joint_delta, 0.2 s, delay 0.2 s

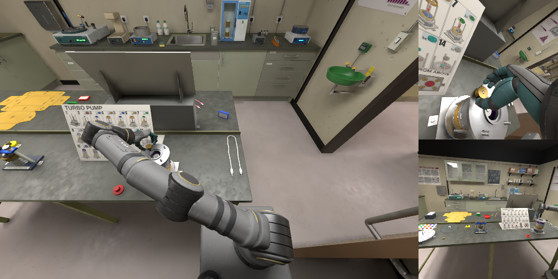R joints -79 57 -41 41 -6 91 92, 392 426 200, 4 -3 -100, 78 -62 5, 34, tips 13 16 104, 20 62 105, 5 62 105. Torso joints 569. Base. Head 0 50. Camera 16 161 687, 64 0 -77, 0 -100 0

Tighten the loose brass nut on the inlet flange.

R406304516838411157293500t500500500i500499500m500500500 B500500500
